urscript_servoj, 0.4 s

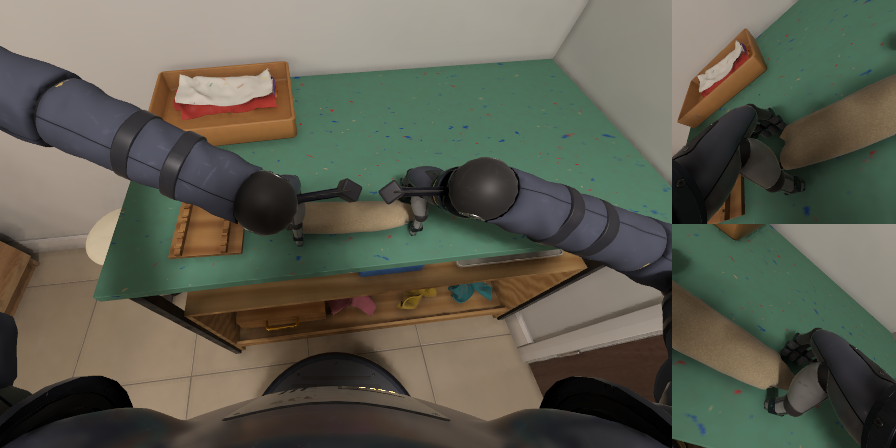R joints 49 49 -62 135 34 -90 70, 438 -141 795, -1 5 -100, 100 7 -1, 67, tips 15 6 124, 21 87 125, 4 88 125, -13 88 122, -27 88 109. L joints 102 27 -118 133 48 -82 125, 421 75 796, 0 -5 -100, -99 -17 1, 78, tips 15 0 125, 21 -92 125, 4 -93 125, -12 -93 121, -28 -95 107. Torso joints 564. Base. Head 0 58. Camera 119 0 1261, 53 0 -85, 0 -100 0
servoj([0.8579, 0.8551, -1.0857, 2.3584, 0.5920, -1.5647, 1.2179]) # right
rq_move(77) # right
set_thumb([0.015, 0.006, 0.124]) # right
set_index([0.021, 0.087, 0.125]) # right
set_middle([0.004, 0.088, 0.125]) # right
set_ring([-0.013, 0.088, 0.122]) # right
set_little([-0.027, 0.088, 0.109]) # right
servoj([1.7817, 0.4721, -2.0636, 2.3158, 0.8421, -1.4368, 2.1778]) # left
rq_move(48) # left
set_thumb([0.015, 0.000, 0.125]) # left
set_index([0.021, -0.092, 0.125]) # left
set_middle([0.004, -0.093, 0.125]) # left
set_ring([-0.012, -0.093, 0.121]) # left
set_little([-0.028, -0.095, 0.107]) # left
set_torso([0.564])
set_base([0.000, 0.000, 0.0000])
set_head([0.0015, 1.0136])

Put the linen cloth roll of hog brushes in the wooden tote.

servoj([0.8566, 0.8584, -1.0791, 2.3547, 0.6069, -1.5569, 1.2169]) # right
rq_move(114) # right
set_thumb([0.015, 0.012, 0.124]) # right
set_index([0.021, 0.079, 0.125]) # right
set_middle([0.004, 0.080, 0.125]) # right
set_ring([-0.013, 0.080, 0.122]) # right
set_little([-0.027, 0.081, 0.109]) # right
servoj([1.7792, 0.4649, -2.0592, 2.3102, 0.8462, -1.4380, 2.1786]) # left
rq_move(85) # left
set_thumb([0.015, -0.005, 0.125]) # left
set_index([0.021, -0.083, 0.125]) # left
set_middle([0.004, -0.086, 0.125]) # left
set_ring([-0.012, -0.085, 0.121]) # left
set_little([-0.028, -0.083, 0.109]) # left
set_base([0.000, 0.000, -0.0002])
set_head([0.0034, 1.0128])
